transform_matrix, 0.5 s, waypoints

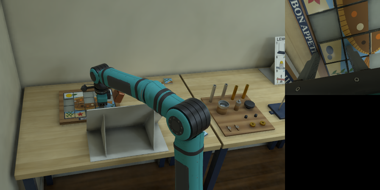R 596 392 31, 0 0 -100, 99 17 0, 61. Base. Camera -539 313 1010, 79 -9 -61, -6 -100 7
matrix: -0.170 0.986 0.002 0.596 0.986 0.170 0.002 0.392 0.001 0.003 -1.000 0.031; gripper: 0.061
base: 0.000 0.000 0.000

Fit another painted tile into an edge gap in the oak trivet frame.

matrix: -0.189 0.982 0.000 0.606 0.982 0.189 -0.001 0.346 -0.001 0.000 -1.000 0.062; gripper: 0.065
